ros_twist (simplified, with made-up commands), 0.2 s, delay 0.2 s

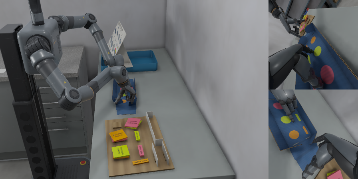R 495 -95 59, -30 -12 -94, 87 36 -33, 72, tips 17 -13 122, 29 106 124, 6 44 75, -13 40 67. L 521 147 15, 31 1 -95, -7 100 -1, 71, tips 17 12 121, 29 -108 123, 6 -44 75, -13 -40 67. Base. Camera 454 -1511 909, 6 88 -47, 100 -9 -3

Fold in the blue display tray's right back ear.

right_twist: {linear: {x: 0.009, y: 0.091, z: 0.010}, angular: {x: 0.05, y: -0.08, z: 0.01}}
right_gripper: {position: 0.071}
right_thumb: {thumb_x: 0.000, thumb_y: 0.000, thumb_z: 0.000}
right_index: {index_x: 0.000, index_y: 0.000, index_z: 0.000}
right_middle: {middle_x: 0.000, middle_y: 0.000, middle_z: 0.000}
right_ring: {ring_x: 0.000, ring_y: 0.000, ring_z: 0.000}
left_twist: {linear: {x: 0.000, y: 0.000, z: 0.000}, angular: {x: 0.00, y: 0.00, z: 0.00}}
left_gripper: {position: 0.056}
left_thumb: {thumb_x: 0.000, thumb_y: 0.000, thumb_z: 0.000}
left_index: {index_x: 0.000, index_y: 0.000, index_z: 0.000}
left_middle: {middle_x: 0.000, middle_y: 0.000, middle_z: 0.000}
left_ring: {ring_x: 0.000, ring_y: 0.000, ring_z: 0.000}
cmd_vel: {linear: {x: 0.000, y: 0.000}, angular: {z: 0.00}}
